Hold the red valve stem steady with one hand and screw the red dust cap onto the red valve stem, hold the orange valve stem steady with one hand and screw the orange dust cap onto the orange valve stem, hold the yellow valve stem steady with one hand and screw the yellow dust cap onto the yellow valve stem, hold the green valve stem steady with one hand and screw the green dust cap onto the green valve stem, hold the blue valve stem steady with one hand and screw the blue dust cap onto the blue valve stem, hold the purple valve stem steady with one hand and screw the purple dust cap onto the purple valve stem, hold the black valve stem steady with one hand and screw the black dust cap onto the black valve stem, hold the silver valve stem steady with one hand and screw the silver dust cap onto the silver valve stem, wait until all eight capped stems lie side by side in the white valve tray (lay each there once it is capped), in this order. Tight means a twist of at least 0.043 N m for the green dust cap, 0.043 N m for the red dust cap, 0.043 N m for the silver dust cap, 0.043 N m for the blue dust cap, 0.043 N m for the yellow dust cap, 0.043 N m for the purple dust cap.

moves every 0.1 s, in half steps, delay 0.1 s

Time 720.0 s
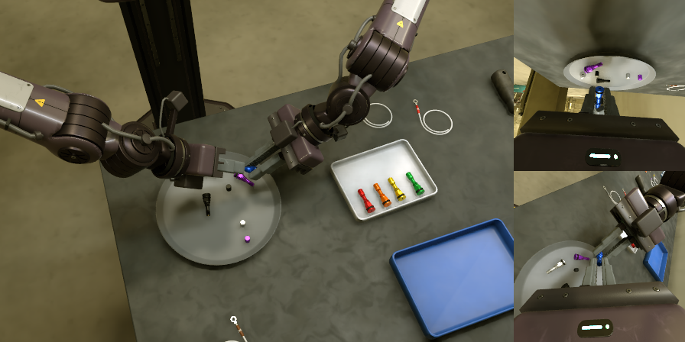C561 R495683352569568524571441461009e383594346 L500689353427564476532500405015e580622437

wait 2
R498498502534534512500
R498498502569568522500
R498500502579578526500
R498500502581578526500
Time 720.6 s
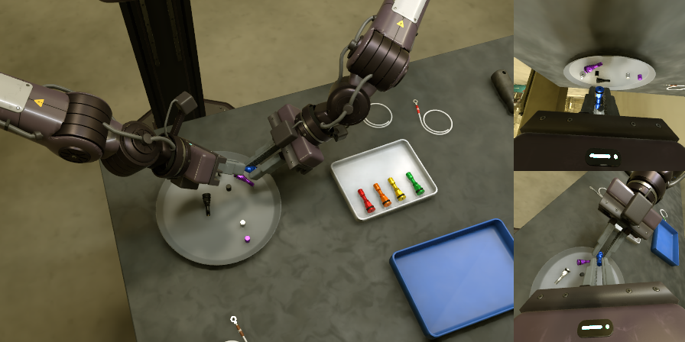C561 R495683352570568524557468424009e380599347 L500689353427564476532500405015e580622437

R500498502581578526500
R500500502581578526500
R500498502581578526500
R498498502580578528500e498524502
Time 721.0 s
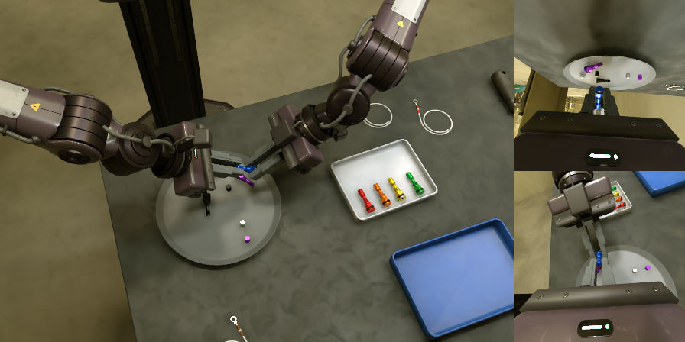C561 R495683352570567524502532405009e377606348 L500689353427564476532500405015e580622437

R498498502580578528500
R500500502581578526500
R500500502581578526500
R500498502580578528500e500524502
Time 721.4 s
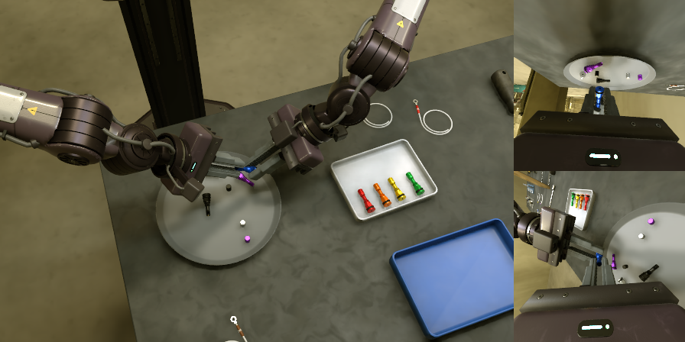C561 R495683352570567524445572458009e376613349 L500689353427564476532500405015e580622437

R498498502580578528500
R500498502581578526500
R500498502581578526500
R498500502580578528500e501522504
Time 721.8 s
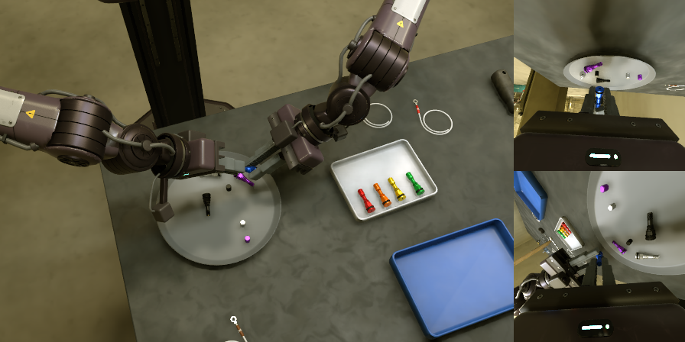C561 R495683352570567524430558542009e375618350 L500689353427564476532500405015e580622437

R498500502582578529500
R500500502583578527500
R500500502581578526500e503522505
R500498502580578528500
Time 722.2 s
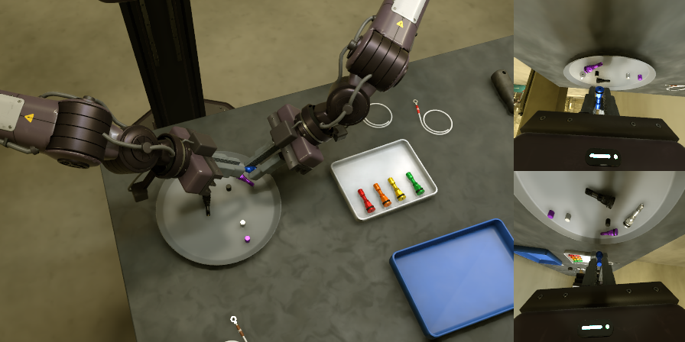C561 R495683352570567524467500595009e374623352 L500689353427564476532500405015e580622437

R500498502580578528500
R498500502581578526500
R498500502583578527500
R500498502583578527500e505520505
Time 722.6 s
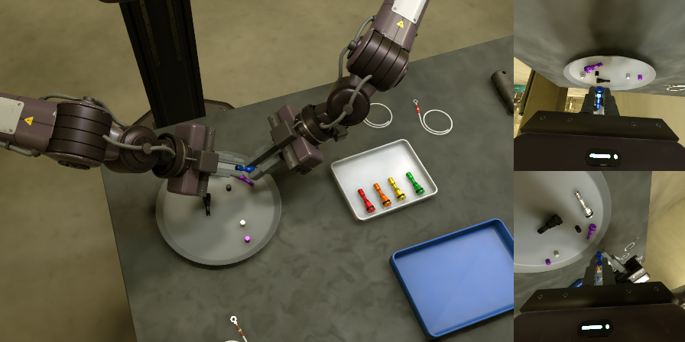C561 R495683352570567524529442576009e374629354 L500689353427564476531500405015e580622437

R500498502580580528500
R500498502575574525500
R499500504546544514500
R500500502515514505500
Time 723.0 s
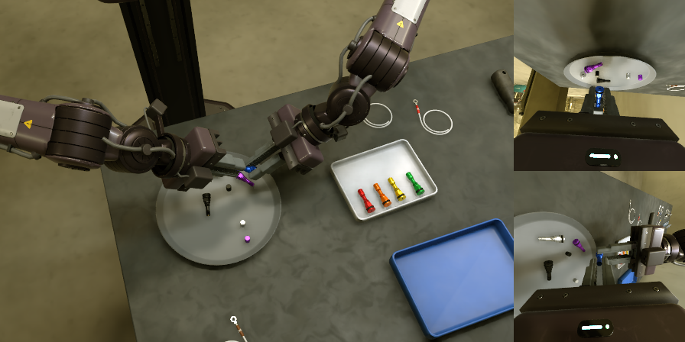C561 R495683352570568524568427508009e375633355 L500689353427564476532500405015e580622437

hold
R498498502
R498498502500500500514
R500498502500500500511
hold
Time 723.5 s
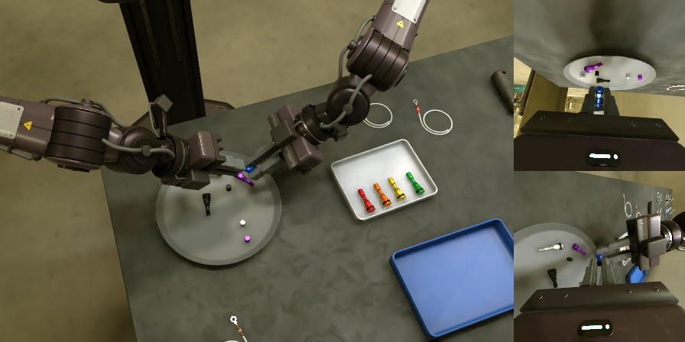C561 R495683352570568524569428505009e375633355 L500689353427564476532500405015e580622437

hold
hold
hold
R496498501
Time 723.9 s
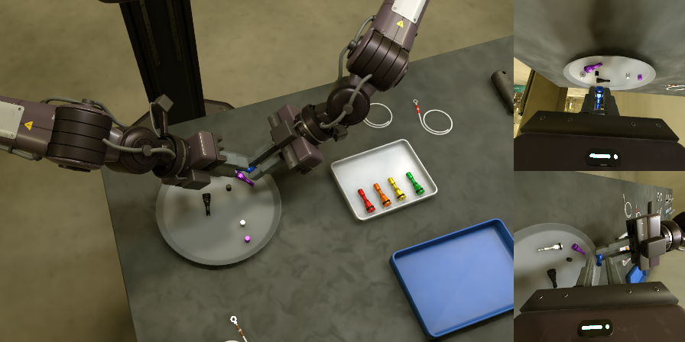C561 R496683352570568524569428505020e375633355 L500689353427564476532500405015e580623437

R492494501
R488488498
R483482495
R479480494 L500498502
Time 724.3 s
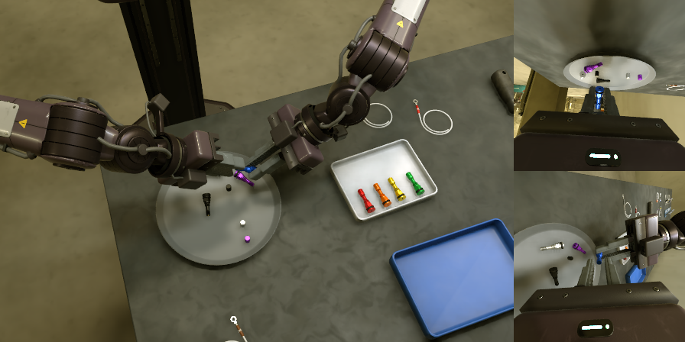C561 R493681351570568524569428505020e373632355 L500689353427564476532500405015e580623437

R485490491493496507500 L508498501495508493500
R495506483483488517500 L520500502489516482500
R507522471470476533500 L540502503479532468500
R513532460459466548500e615444447 L560504505472548454500
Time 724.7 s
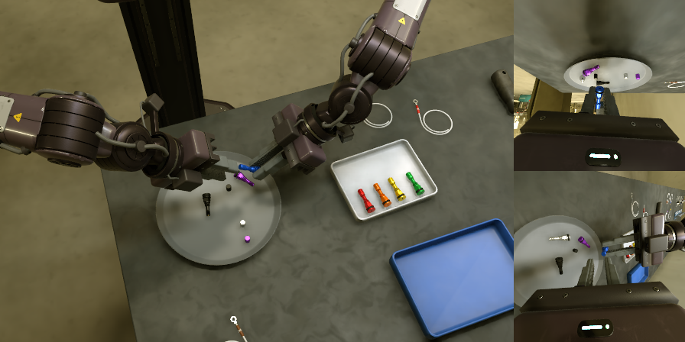C561 R492682347557579521577439521020e380627350 L505689354434572479517488402015e580620435

R515538450455456557500e653424452 L576504505471562444500
R514540446456448563500e680400471 L582504508472574440500
R514536444466454557500e679398497 L586504507478584441500
R514530442476466544500e657426522 L588506507486588443500
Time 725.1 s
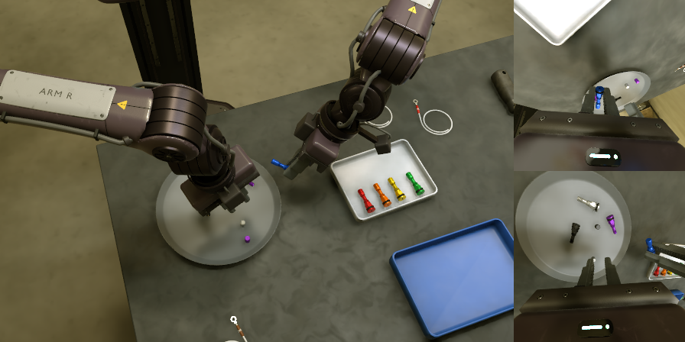C561 R496691335513599506578486561020e416608344 L523691355461592491455473415015e579610427

R513522451485480526500e613458528 L586510507493586448500e478446443
R510514465494492511500e569482524 L584512507500580453500e475432445
R503508480e536496514 L579510504502562466500e477448459
R501504494498498500500 L568512504504540478500
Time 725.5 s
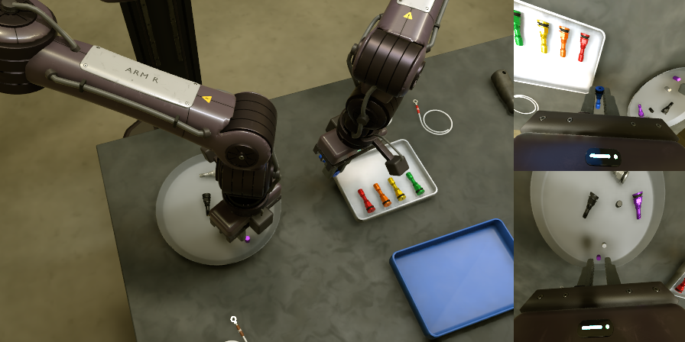C561 R499695326500600501573500569020e432602349 L542694356492600503410495456015e575599417

R500500500 L552510503502520488500
L534508504
L516502503
hold
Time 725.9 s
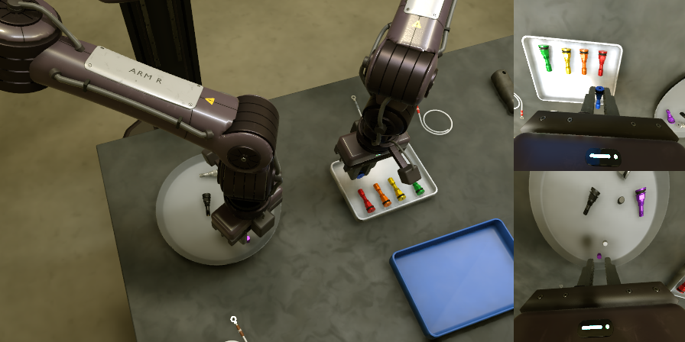C561 R499695326500600500572500569020e432602349 L551696356498600505406500465015e575598418

hold
hold
hold
hold
R498502502 L498502502
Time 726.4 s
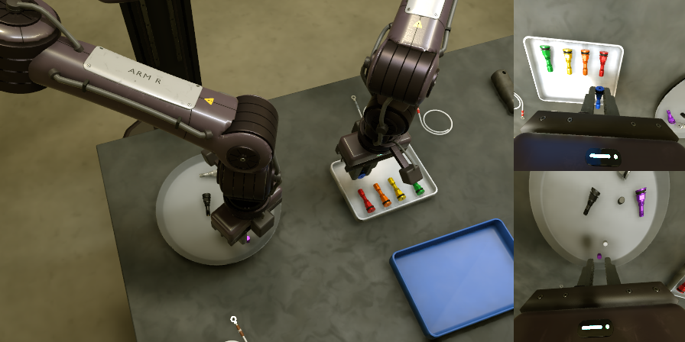C561 R499695326500600500572500569020e432602349 L551695356498600505407500465015e575598418

R496506501 L496506501
R495514503 L496514499500502500500
R495522503 L496520499
R496524501 L496524499
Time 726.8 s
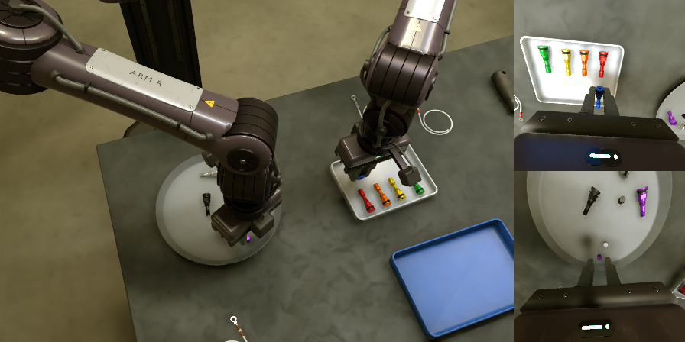C561 R499698326500600500572500569020e433604349 L551698356498600505406500465015e574600417

R498522502 L498522500
R497516504 L498516502
R497508504500500500480 L498508502500500498514
R498502502 L497502504500500498506
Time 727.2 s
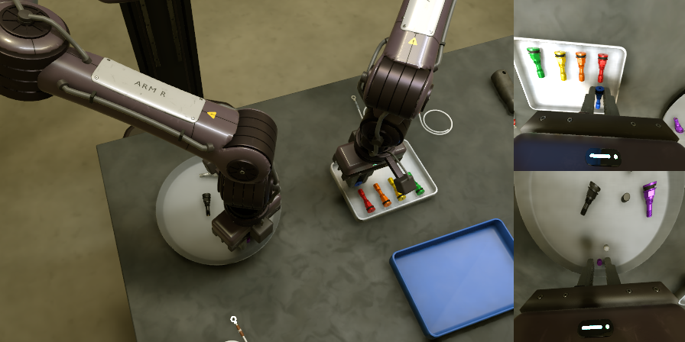C561 R499703326500600500572500569020e433606350 L550703355498600505406500465015e574602415

hold
L498498502
hold
hold
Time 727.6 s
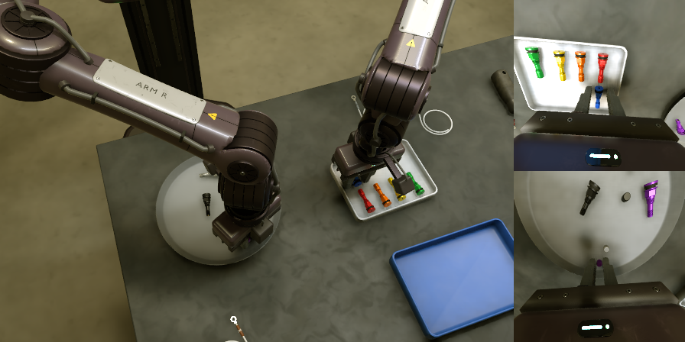C561 R499703326500600500572500569009e433606350 L550703356499600505406500465028e574602415

hold
hold
R496496501 L498496502
R496488501 L498486502
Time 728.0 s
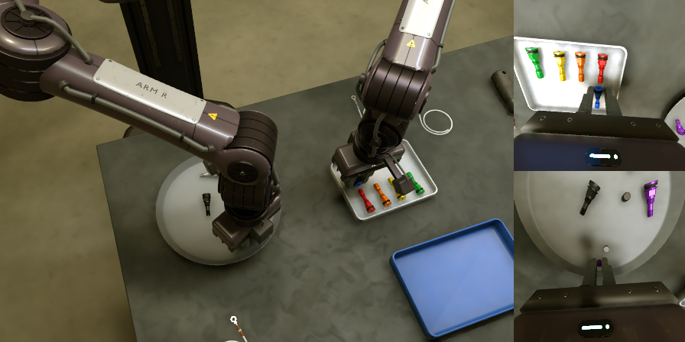C561 R499703326500600500572500569009e433606350 L550703356498600505406500465021e574602415

R496476501 L498474502
R495462503500498498500 L496458501500502500500
R495454507501492496500 L491448503500508502505
R488458508501474492500 L479458502498528502500
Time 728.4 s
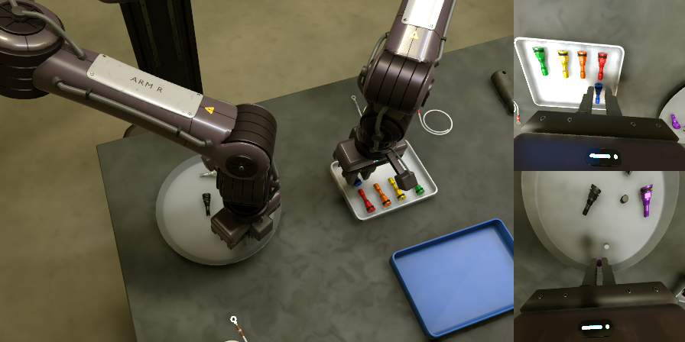C561 R499697326501600500571500570009e430602348 L550696356498600505406500467021e575598417

R481472513502454486500e456474486 L465478504498548502500e488480486
R475480518502432478500 L449494503498572502500
R466482522499412471500 L436500505498592502500
R463482526494404466500 L430504506497602504500
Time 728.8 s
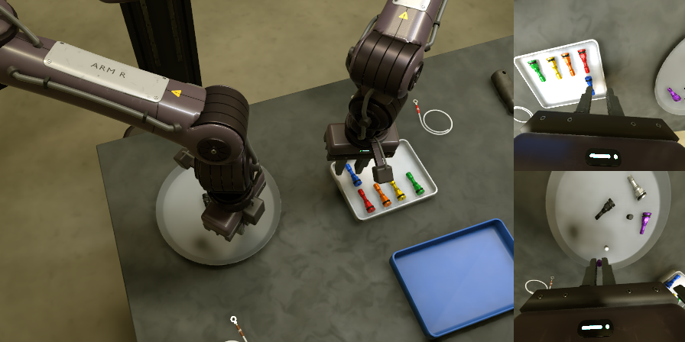C561 R495691329513599503535492593009e414597344 L542692356499600504401498511026e572594414

R463482528488402463500e397480496 L428504507497606504500
R465482528481400460500e404484503 L428504507497608504500
R465480528475402459500e405490510 L428502506496608501500
R463480526469406456500e412494517 L428504506496608501500
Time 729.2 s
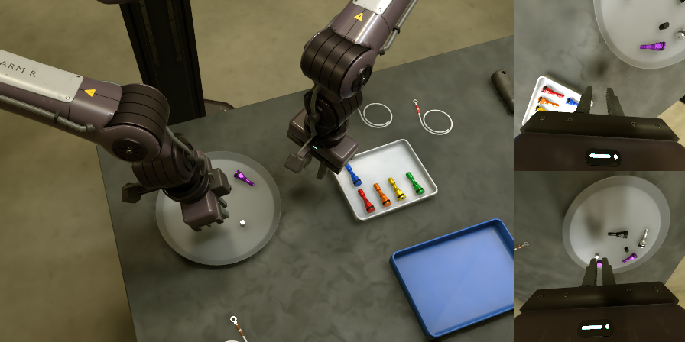C561 R487687335536593511460505591009e391593345 L526693357499600503441497581026e566591407

R463480526465408455500e413496521 L428504507498608502500
R463478526459412454500e416500526 L428502506498606502500
R465478528455418454500e424504529 L430504506498600502500
R467480525453426453500e425518531 L432504508498582500500
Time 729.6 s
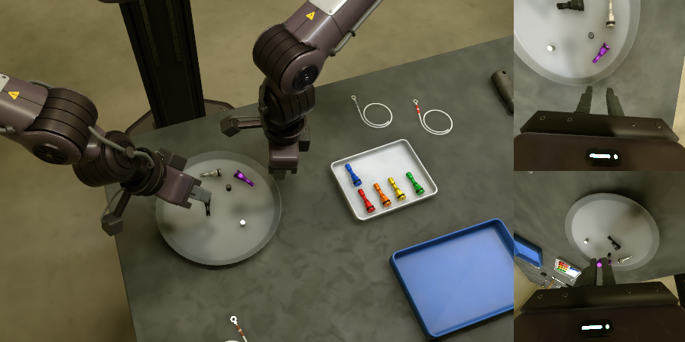C561 R478682340556581518421547539009e372592351 L510695358500600501520499598026e557588398

R472484521456438460500e440524528 L436504507498560500500
R479488517468458472500 L446502505500536500500
R488492510481474482500e476514512 L461502503500516502500
R497496506490488490500e489514506 L477502504500506502500
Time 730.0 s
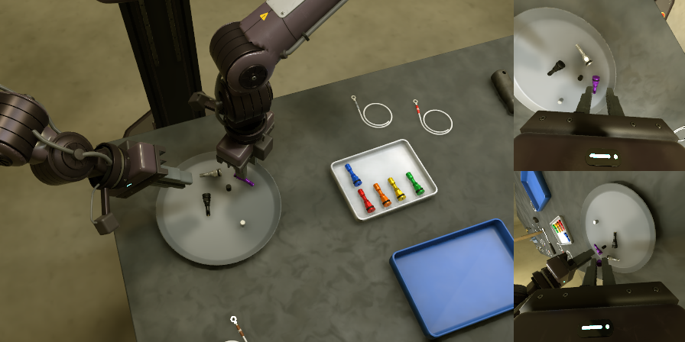C561 R472679344569569523431572491009e361596356 L496695359501600500557499582026e549587392

L491500505
Re502506498
hold
hold
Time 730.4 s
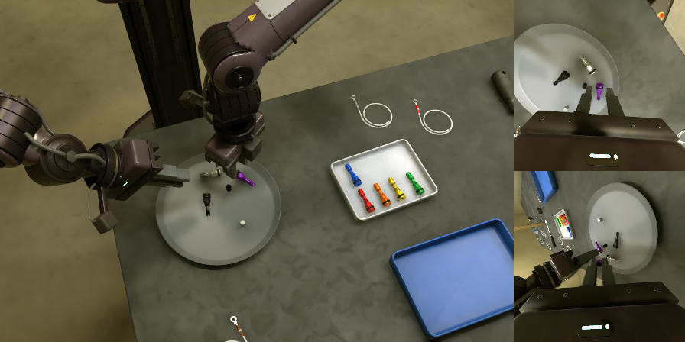C561 R472679344570568523433573487009e360598357 L494696359500600500558500582026e548587392

hold
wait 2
R504498503 L504500503
hold
hold
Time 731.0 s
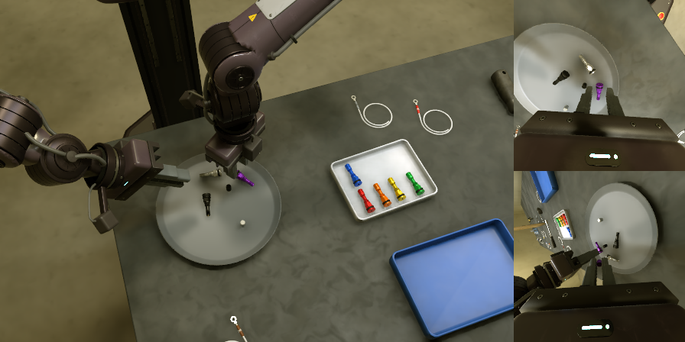C561 R473679344570568523433573487009e360598356 L494696359500600500558500582026e548587392

hold
L502502502
L502506502
L502514502
L502520502
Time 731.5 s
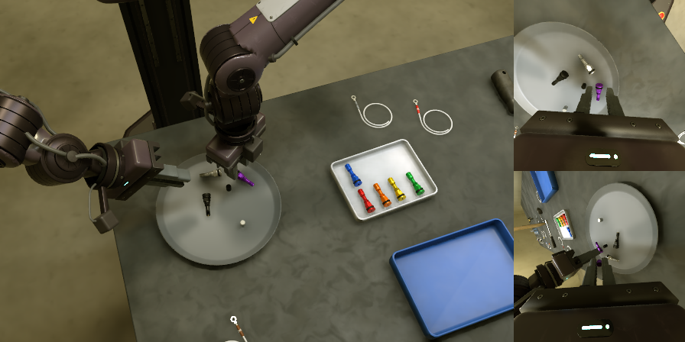C561 R473679344570568523433573487009e360598356 L494698359500600500558500582026e548589391

L502524502
L502522502
L502516502
L502510502500500500474
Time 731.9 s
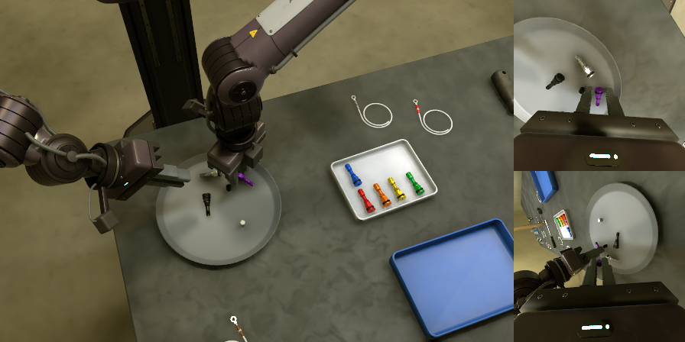C561 R473679344570568523433573487009e360598356 L494703359500600500558500582026e548592390

hold
hold
hold
hold
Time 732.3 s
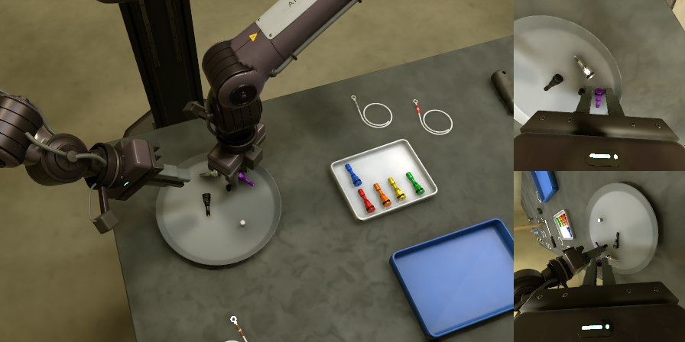C561 R473679344570568523433573487009e360598356 L494703359500600500558500582019e547592390

hold
R502500502498498500500
R503498505492492499500 L502488502
R503498505483482495500 L502476502
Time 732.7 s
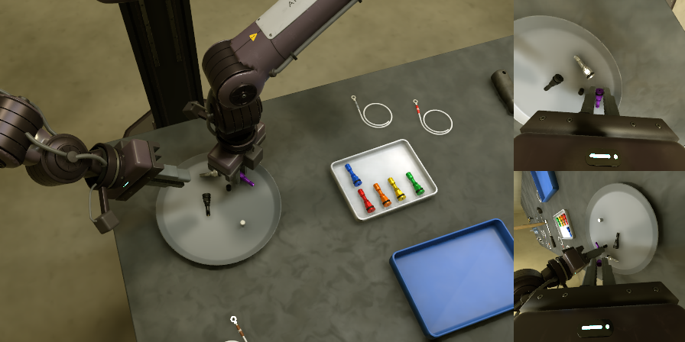C561 R473679344570568523434573483009e361597356 L494702359500600500558500582015e548591390

R507498505465466490500 L502462502498498500500
R511498506448450483500 L502454502498490502500
R513496506437438479500e512498492 L502464502499472506500
R513496506429430477500e512500492 L502480500500454510500
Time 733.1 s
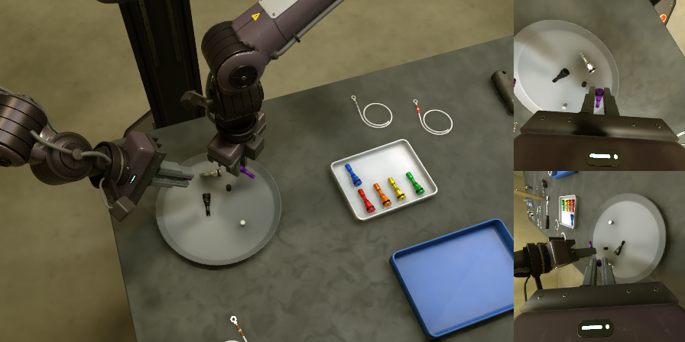C561 R475679345570568523457565437009e362596355 L495694359498600499549502587015e551587393

R515498507425428477500e516494491 L502492498501430516500
R515498505425428475500e512498492 L504498499502410521500
R513498506425426475500e514498492 L506498499504400523500
R513496506425426477500e512500492 L507496497508398526500
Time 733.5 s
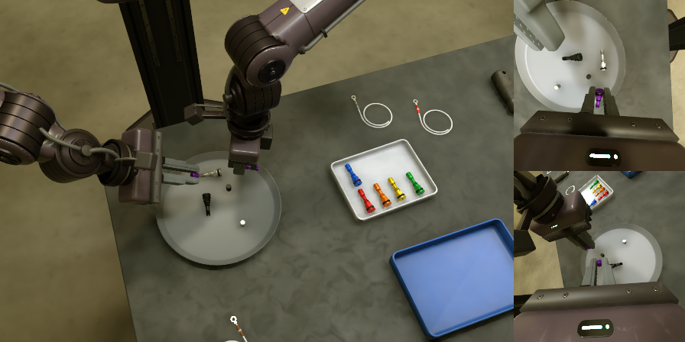C561 R478678346570568523514519403009e365595354 L495693358485599496485502599015e561594400

R515496507425426477500e514498490 L504496499513398529500
R513498506425428475500e518490491 L504498499519398530500
R513498506429432477500 L507498497523400530500
R513496506436438481500 L505496497527400531500
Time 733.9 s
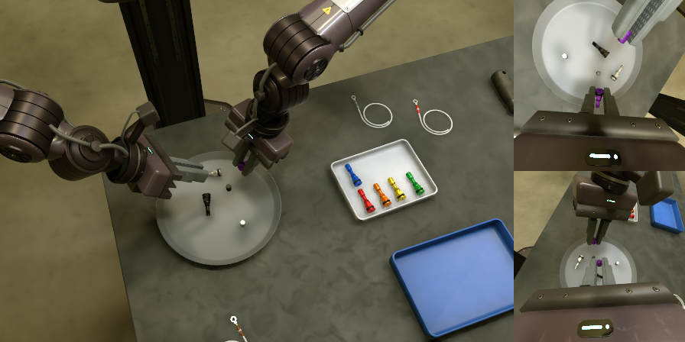C561 R481678347569568523561461431009e368593352 L497693357468594490421479558015e571603411

R513496506454454486500 L505496497531402532500e527528543
R513498506471470491500 L505496497535404535500
R513498506485486493500 L505494497538406535500
R513496506494496497500 L504494499542408536500
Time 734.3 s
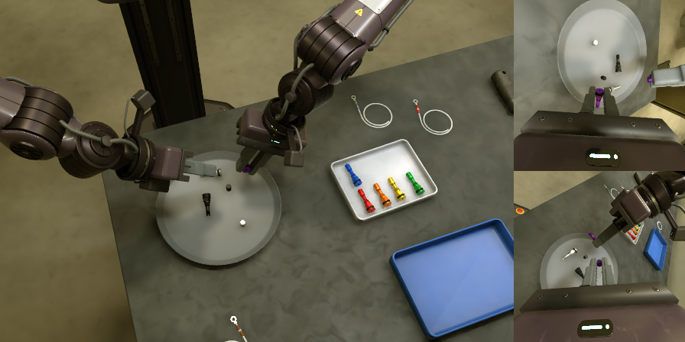C561 R484678348569568523571442460009e371591351 L498692356453587485414451483015e577610421

R511496508 L504496499546412539500
R511498506 L505496497550414539500
R513498506 L505494497554416540500e509522532
R513496506 L505494497556420540500
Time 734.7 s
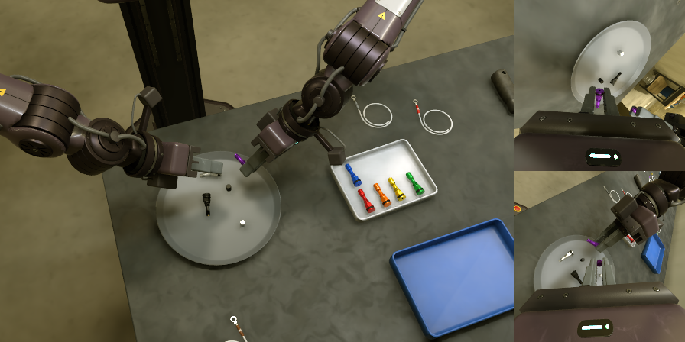C561 R487677349569568523571441460009e374591350 L499691355440577480465452419015e580616430

R511496506 L504494499558426541500
R511498506 L504494499558432541500
R513500504 L507496497549446533500
R513502504 L506496499536462525500
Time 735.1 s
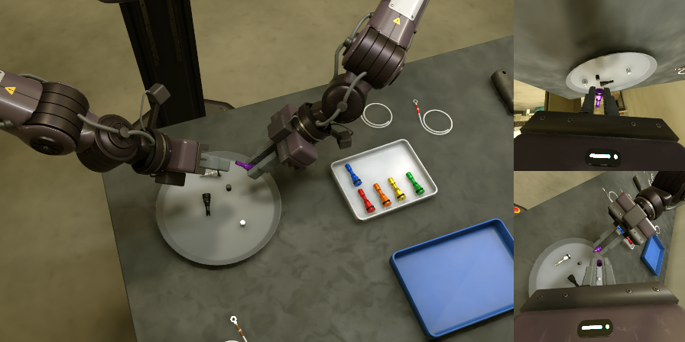C561 R490677350569568523571441460009e376592349 L501690354429567477521489403015e580620436

R511504506 L506496499520478514500
R509506506 L504498499507492505500
R507504505
R504504503
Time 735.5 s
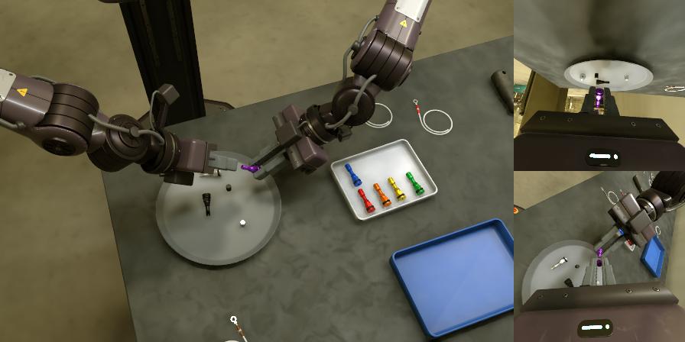C561 R493678351570568523571441460009e379593348 L502690354427564476531500405015e581621438

hold
hold
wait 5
L496498501
R498498502
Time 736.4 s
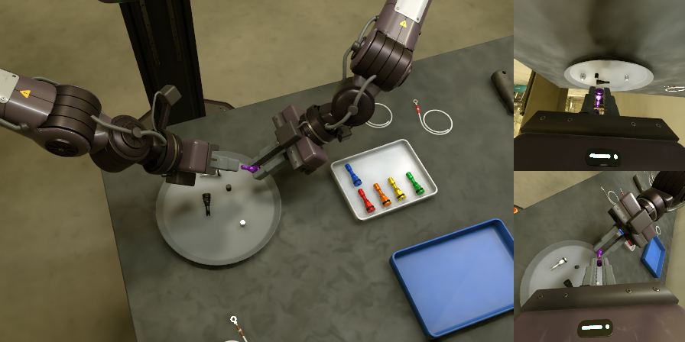C561 R493679351570568523571441460009e379593348 L502690354427564476531500405015e581621437

hold
hold
R501502504498500500500
R503506505496502499500
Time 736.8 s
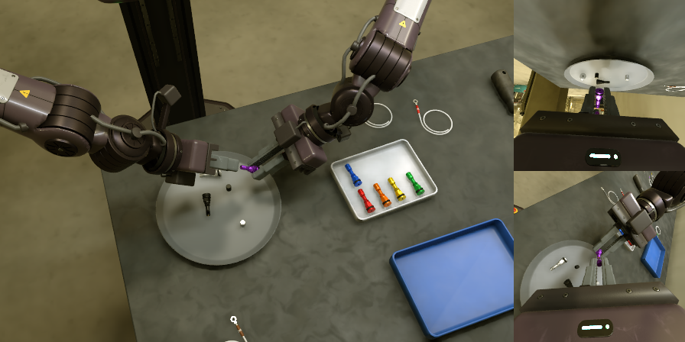C561 R493679351570568523571441461009e379593348 L501690354427564476531500405015e581621437

R507508507
R509510508
R508508503
R506506503
